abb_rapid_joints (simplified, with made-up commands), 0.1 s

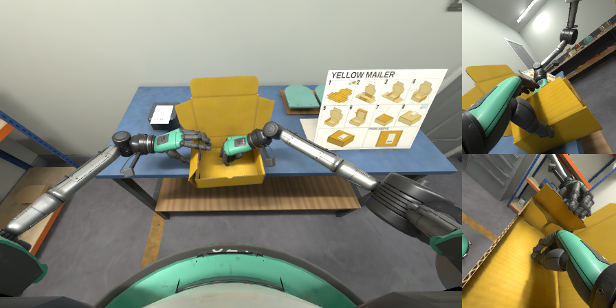R joints 42 30 -60 82 92 -52 -68, 446 5 14, 5 23 -97, -3 97 23, 0, tips 16 56 120, 26 48 122, 4 46 121, -12 51 121, -27 53 110. L joints 21 46 -35 87 134 -61 -97, 424 111 100, 7 -70 -71, -7 71 -70, 96, tips 15 9 123, 22 -102 125, 4 -103 125, -12 -103 121, -28 -101 104. Torso joints 318. Base. Head -1 52. Camera 96 0 564, 58 -1 -82, -1 -100 0
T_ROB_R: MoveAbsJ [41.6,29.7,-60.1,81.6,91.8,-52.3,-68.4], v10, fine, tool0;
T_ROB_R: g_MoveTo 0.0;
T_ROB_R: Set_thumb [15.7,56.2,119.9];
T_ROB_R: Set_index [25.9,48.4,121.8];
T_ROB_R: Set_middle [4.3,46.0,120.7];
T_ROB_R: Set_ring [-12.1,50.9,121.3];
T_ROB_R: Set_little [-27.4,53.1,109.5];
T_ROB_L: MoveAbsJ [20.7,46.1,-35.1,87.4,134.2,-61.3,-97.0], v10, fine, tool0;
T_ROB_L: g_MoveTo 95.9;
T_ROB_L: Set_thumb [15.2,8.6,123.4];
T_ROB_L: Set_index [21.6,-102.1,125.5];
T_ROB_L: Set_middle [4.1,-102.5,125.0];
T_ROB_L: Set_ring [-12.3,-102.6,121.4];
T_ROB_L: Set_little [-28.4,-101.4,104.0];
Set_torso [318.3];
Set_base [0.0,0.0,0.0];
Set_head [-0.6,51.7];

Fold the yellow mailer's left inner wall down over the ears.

T_ROB_R: MoveAbsJ [41.0,29.4,-60.5,80.2,91.6,-52.1,-69.7], v100, fine, tool0;
T_ROB_R: Set_thumb [7.8,45.4,123.9];
T_ROB_R: Set_index [28.9,53.4,124.8];
T_ROB_R: Set_middle [3.8,51.7,123.7];
T_ROB_R: Set_little [-27.4,53.6,109.5];
T_ROB_L: MoveAbsJ [18.6,41.3,-31.4,81.5,140.4,-67.6,-103.3], v300, fine, tool0;
T_ROB_L: g_MoveTo 81.2;
T_ROB_L: Set_thumb [15.0,4.6,124.4];
T_ROB_L: Set_index [21.5,-102.1,125.7];
T_ROB_L: Set_middle [4.0,-101.9,125.0];
T_ROB_L: Set_ring [-12.4,-102.8,121.4];
T_ROB_L: Set_little [-28.4,-101.5,104.2];
Set_base [-0.2,0.0,0.0];
